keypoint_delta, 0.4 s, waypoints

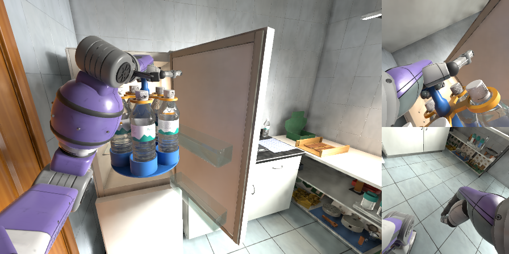R 253 875 -118, -28 96 1, 70 20 68, 0, tips 14 40 124, 18 51 125, 7 44 67, -10 41 60. L -124 18 515, 4 64 77, -6 77 -64, 5, tips 107 -50 64, 19 -33 72, 4 -106 125, -9 -27 63. Base. Head 32 17. Camera 1480, 0 30 95, 100 0 0

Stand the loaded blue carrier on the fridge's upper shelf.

R501500498496499498502501505t501502499i500497499m500500501r500500501 L502487496496509491497504499t500500500i499498499m500501500r500497495 B509511504
